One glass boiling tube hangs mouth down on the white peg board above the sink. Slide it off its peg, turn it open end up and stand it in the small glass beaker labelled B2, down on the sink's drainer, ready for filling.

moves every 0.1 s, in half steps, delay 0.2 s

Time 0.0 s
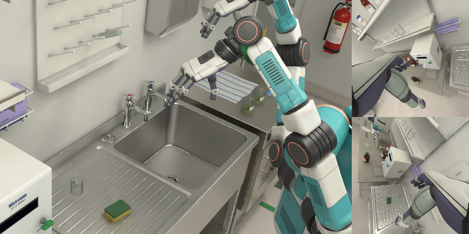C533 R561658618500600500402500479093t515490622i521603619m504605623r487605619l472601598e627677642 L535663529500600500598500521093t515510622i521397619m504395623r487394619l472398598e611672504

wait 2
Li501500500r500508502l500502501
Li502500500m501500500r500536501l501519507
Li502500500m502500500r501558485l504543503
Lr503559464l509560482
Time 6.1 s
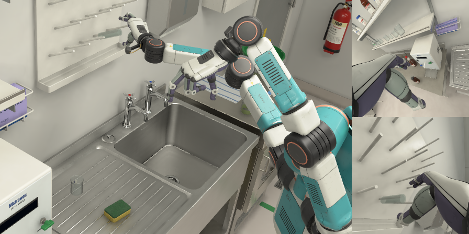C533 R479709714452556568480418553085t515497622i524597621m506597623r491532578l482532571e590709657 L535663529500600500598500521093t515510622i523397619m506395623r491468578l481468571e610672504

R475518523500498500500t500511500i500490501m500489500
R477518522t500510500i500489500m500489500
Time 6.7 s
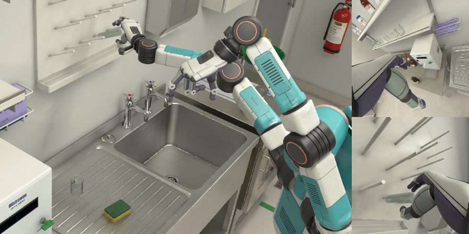C533 R473714720451556567480418553050t515514622i524579623m506578623r491532578l482532571e582713653 L535663529500600500598500521093t515510622i523397619m506395623r491468578l481468571e610672504

R499500496t500507500i500489500m500489500
Rt500508500i500489499
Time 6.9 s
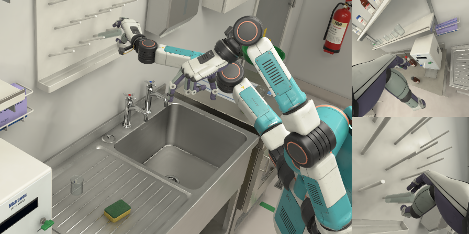C533 R473714720451556567480418553040t515517622i524572623m506571623r491532578l482532571e581713653 L536663529500600500598500521093t515510622i523397619m506395623r491468578l481468571e610672504

R502498499t500508500i500494500m500495500
Rt500509500i500499500m501500500
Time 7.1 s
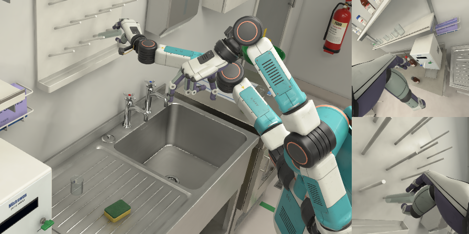C533 R473715720451556567480418553029t515521622i524565623m506564623r491532578l482532571e581713653 L535663529500600500598500521093t515510622i523397619m506395623r491468578l481468571e610672504

hold
Rt500505498i499496499m500495498r500499499
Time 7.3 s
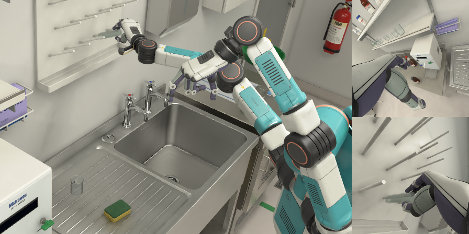C533 R473714720451556567480418553023t515525623i524563623m506563623r491532578l482532571e581713653 L535663529500600500598500521093t515510622i523397619m506395623r491468578l481468571e610672504

Rt501509496i498492498m499490496r500499496l501499497
R502496499t501514495i498490498m499489496l502499496 L500500500t500498500i500501501m500502500
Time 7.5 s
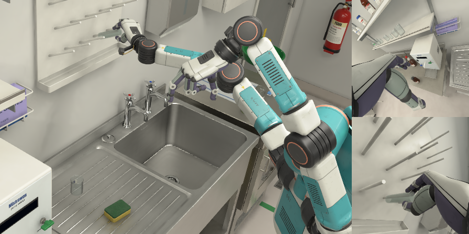C533 R473714720451556567480418553022t515527623i524564623m507564624r491532578l482532571e581713653 L535663529500600500598500521093t515510622i523397619m506395623r491468578l481468571e610672504

R509488492i499492498r500499496 L496510501506498498500t500495500i500504502m500505500
R525476487m500492497r500499496l502500496 L495522507513498497500t500492500i500507502m500508500
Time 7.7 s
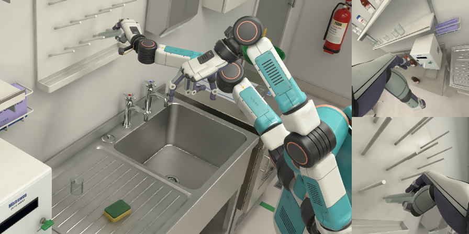C533 R472714720451556567480418553021t515527622i524562623m506562623r492531576l482531569e581713653 L535663529500600500598500521093t515510622i523397619m506395623r491468578l481468571e610672504

R540466477r500499496l501499496 L491536511520498496500t500490500i500509503m500510500
R547460466r500499496l501499496 L482548513526496494500t500489500i500510502m500511500
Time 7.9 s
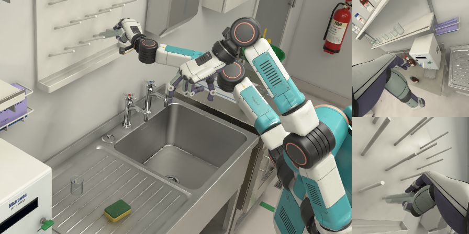C533 R474713719451556567480418553020t515526622i524561623m506561623r492531575l483531566e582712653 L534664530501600503598498522093t515506622i523399620m506399623r491468578l481468571e610672503

R548458457t502515495r500499496l501500496e556478523 L472558513531494490500t500489500i500508502m500511500
R551460458r500499496l501500497 L469564516535494489500t500489500i500509501m500511500
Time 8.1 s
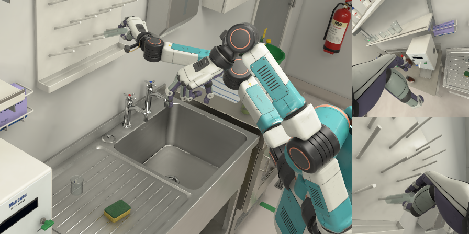C533 R479709716451555567480418553020t515526622i524561623m506561623r492530572l483530563e587710656 L533669531503599511597495523080t515500622i523405622m506405623r491468578l481468571e611671498

R555458459r500499496l501500497 L471566519535494489500t500491500i500508501m500505500
R559460458497500500500r500499496 L476566518535494489500i500505500m500505500
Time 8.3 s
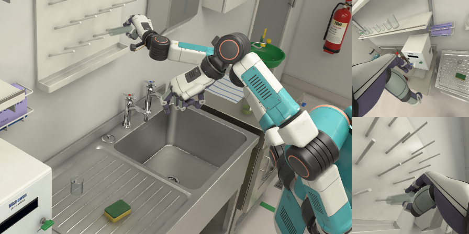C533 R484704712451555567480418553020t515526622i524561623m506561623r492529570l483530561e594708659 L530676534507597523596488524067t515493622i523411623m506412623r491468578l481468571e609672493

R560470450493498504500 L477566522536496490500t500502500i500503500
R553484439488494507500r500500496l500501499 L476568521535496492500t500502500
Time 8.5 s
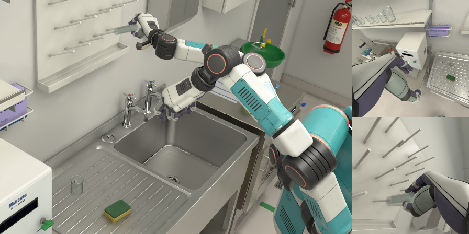C533 R490700707451555567480418553020t515526622i524561623m506561623r492529568l483530559e600707661 L527683536510593536595480524056t515487622i523416623m506416623r491468578l481468571e607674486

R534510432482488513500 L473568518535494492500t500499500i500502500
R515534430474484516500e521538524 L471568519536494490500i500501500m500503500r500500499l501500500
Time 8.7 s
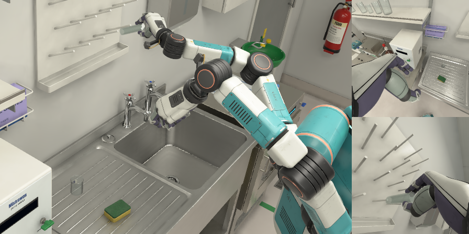C533 R496697701449556564481419555020t515526622i524561623m506561623r492528567l483530558e605708664 L524690539513587548594474522055t515488622i523418623m506418623r491468578l481468571e604677480

R505548431471482519500e511544522 L471568522535494489500t501485498i500507500m500508499r500501496l501501498
R501550433471482519500e505554522 L473570520535494489500t500499500i501500500m501500500r500501500l501500500
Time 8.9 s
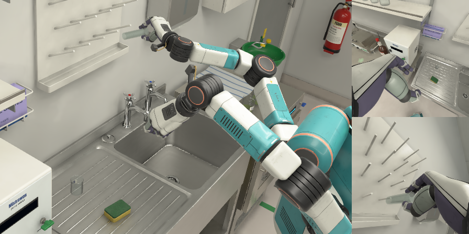C533 R499699693442558557482422560020t515526622i524561623m506561623r492528565l483531557e610711667 L521697541514579560592468521054t515487622i523419623m506419623r491468578l481468571e602680474

R501550433473482518500e497564521 L474568519535494489500i500499500r500500501
R503550435473484518500 L474566519534494490500
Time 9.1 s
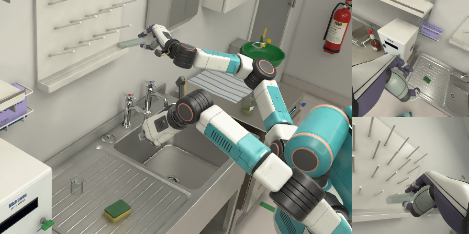C533 R499705685434559547483428567020t515526622i524561623m506561623r492528565l483531557e611716669 L518705544516570570590461518043t516480622i523422623m506423623r491469577l482468569e599684469

R501544442474484516500 L477560519530494493500m500498500
R500540450478486514500 L480556517528496492500
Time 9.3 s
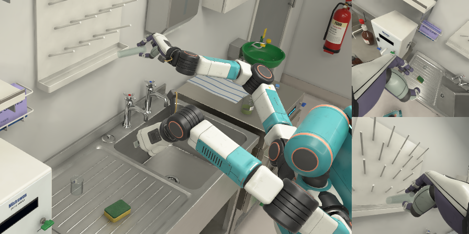C533 R499710677427559536483434573020t515526622i524561623m506561623r492528565l483531557e611723672 L515712547517559579588455514049t515484622i524420623m507420623r491469578l482468570e595690465

R500538450480486514500e459626498 L482552515526496494500
R501542442477484516500e449650486 L479558518528494492500
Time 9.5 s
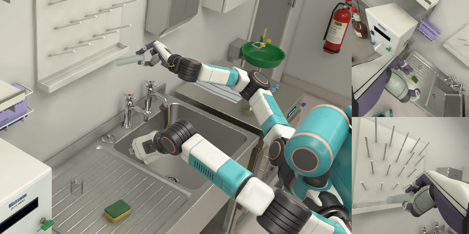C533 R499715671422557526482440578020t515526622i524561623m506561623r492528565l483531557e610732674 L513718549517549585587451511051t515486622i523419623m507419623r491469578l482468570e592695462

R501550439474484516500e458632475 L476566521531494490500
R503548438474484519500e475600474 L477568522535496489500
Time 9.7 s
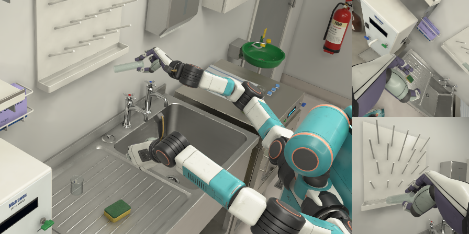C533 R499719664418554517481445582020t515526622i524561623m506561623r492528565l483531557e606744674 L510724551517540590585448507052t515486622i523419623m507419623r491469578l482468570e589700459

R503548435473484520500 L476568521536494490500
R503552435471482519500 L474572522536494490500
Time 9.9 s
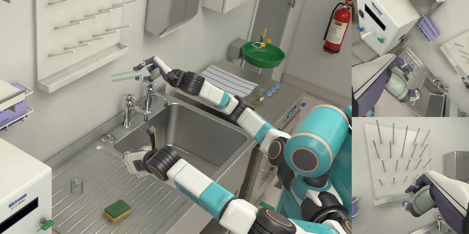C533 R498724657414550507479453586020t515526622i524561623m506561623r492528565l483531557e601759671 L508731554517528595583444502052t515486622i523419623m507419623r491469578l482468570e586707458

R500554435473482518500e499584467 L474572525534494490500
R500554435474482519500e504580465 L475572526534494490500
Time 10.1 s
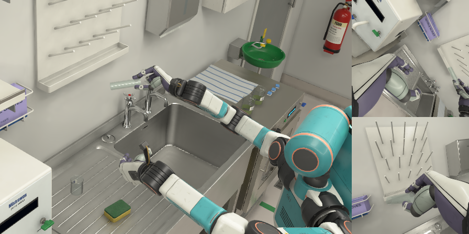C533 R499730649410543496477460589020t515526622i524561623m506561623r492528565l483531557e599769668 L505738556515514598581441496052t515486622i523419623m507419623r491469578l482468570e582716456

R501552433474482519500e506580461 L477570525535494489500
R500552432471482519500e508582454 L477570525535494489500
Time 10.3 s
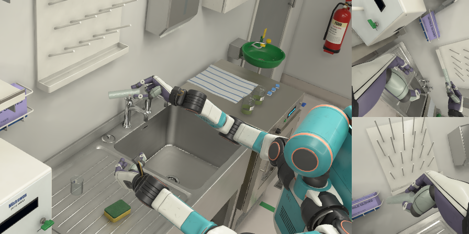C533 R498736642408536486474468591020t515526622i524561623m506561623r492528565l483531557e599779664 L502746559514501599578439489052t515486622i523419623m507419623r491469578l482468570e579727456

R496552430471482519500e510580447 L475570523535494492500
R497554432474482519500e516580442 L475570523536494490500
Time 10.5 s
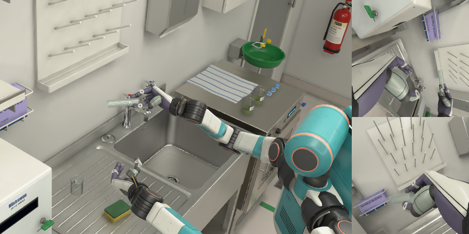C533 R498741634407527476469475592020t515526622i524561623m506561623r492528565l483531557e600788660 L499753562512487598576437483052t515486622i523419623m507419623r491469578l482468570e576739457

R500554432474482519500e521578438 L476570528535494489500
R500554432473482520500e526576434 L477562538534494490500
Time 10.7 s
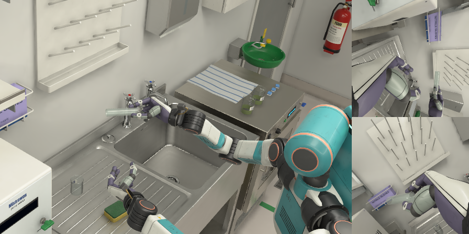C533 R498747626407518468465482592020t515526622i524561623m506561623r492528565l483531557e601797654 L496760565509474596574438476052t515486622i523419623m507419623r491469578l482468570e574753460

R497552432473482520500e528570427 L479550549532494491500
R497554432471482519500e531566422 L485524560525496492500
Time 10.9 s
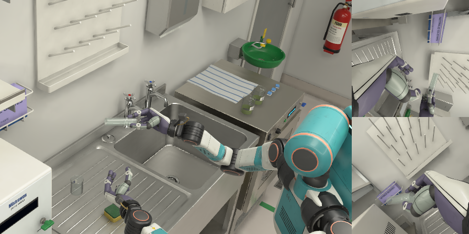C533 R498752618409507460460489591020t515526622i524561623m506561623r492528565l483531557e603805648 L493767568506461592572438469052t515486622i523419623m507419623r491469578l482468570e574767465

R499552433473482518500 L493496563516496494500
R500548438476484518500 L498476559
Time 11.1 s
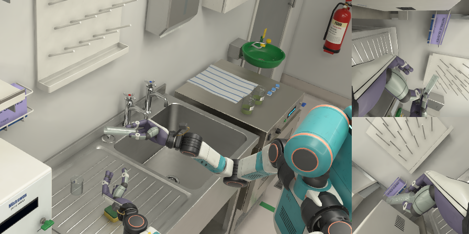C533 R497758611411496454454495589020t515526622i524561623m506561623r492528565l483531557e606813640 L490772573503450587571440463052t515486622i523419623m507419623r491469578l482468570e575778474

R499540446479486515500 L501472551
R499532459483490511500 L501472541500500500500
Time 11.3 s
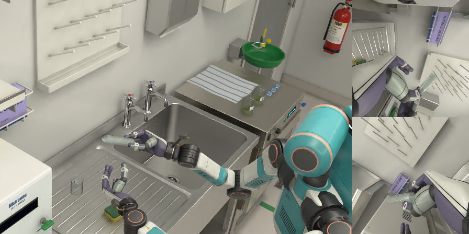C533 R497763603415485449449501586020t515526622i524561623m506561623r492528565l483531557e609820631 L490770580501446584570440461052t515486622i523419623m507419623r491469578l482468570e575781482

R499522474491492508500 L502480530e489478517
R500510487495496504500 L500488516
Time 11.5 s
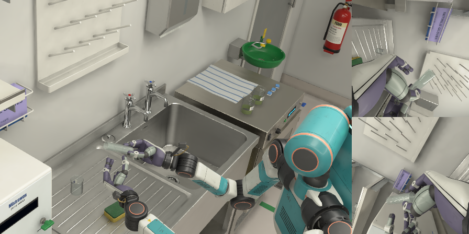C533 R497767597419477447444504583020t515526622i524561623m506561623r492528565l483531557e612825622 L490767586501446584570440461052t515486622i523419623m507419623r491469578l482468570e573779486

hold
R502498499
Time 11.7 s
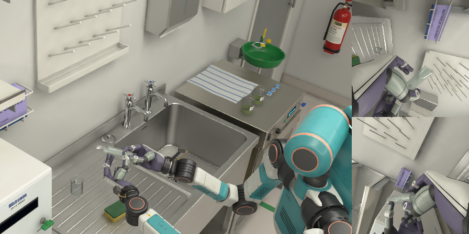C533 R497769595421473445442505581020t515526622i524561623m506561623r492528565l483531557e614827617 L489765588501446584570440461052t515486622i523419623m507419623r491469578l482468570e572777488

L502500499
hold
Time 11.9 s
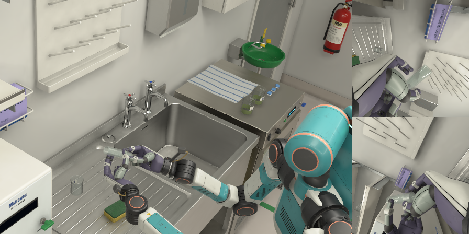C533 R497769595421473446442506582020t515526622i524561623m506561623r492528565l483531557e615827616 L489765589501446584570440461052t515486622i523419623m507419623r491469578l482468570e572776489

hold
R501498502 L503498500
hold
R501500502
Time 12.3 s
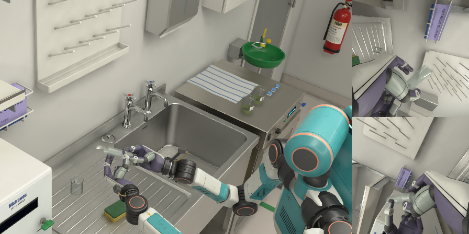C533 R497769595421473446442506582020t515526622i524561623m506561623r492528565l483531557e614827616 L489765589501446584570440461052t515486622i523419623m507419623r491469578l482468570e572776489

hold
hold
